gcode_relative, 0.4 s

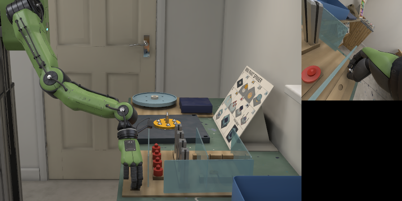R 474 -620 27, 0 0 -100, 10 -100 0, 14, tips 15 32 124, 24 61 125, 7 60 125, -10 40 62. Base. Camera 424 -1821 627, 8 96 -27, 100 -8 1

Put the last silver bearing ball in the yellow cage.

G91 G1 X0.9 Y0.2 Z16.0 A0.1 B0.0 C-3.0 S0.0
M100 (ring) 0.0 0.5 -0.9
